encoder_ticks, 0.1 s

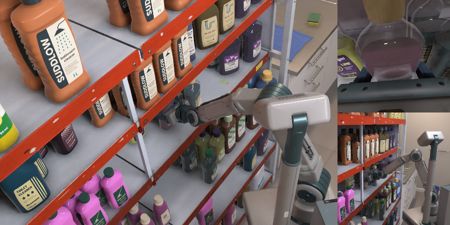R joints -56 19 -5 112 29 -20 158, 493 486 1188, 70 60 -39, 65 -76 1, 80. Torso joints 582. Camera -696 440 2370, 70 1 -71, -10 -99 -12
1414,2266,1996,3326,2376,1819,3847,80,582

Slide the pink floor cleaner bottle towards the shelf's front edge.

1406,2218,1991,3370,2389,1820,3833,69,582
